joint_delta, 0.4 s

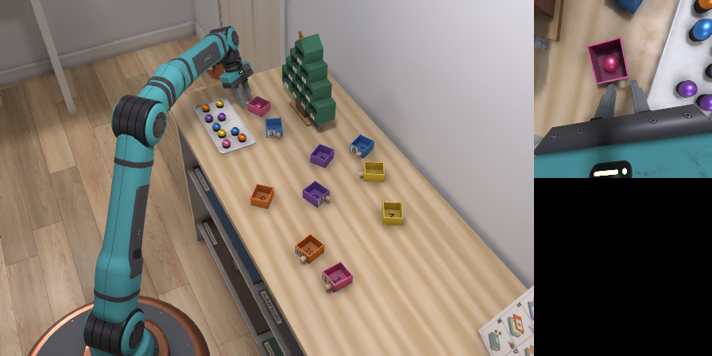R joints -28 29 75 -20 83 -68, 848 336 32, 6 -35 -93, -98 -18 0, 27. Base. Camera -168 -968 1322, 45 54 -71, 75 -67 -3

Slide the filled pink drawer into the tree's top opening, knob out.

R502502511500488506500
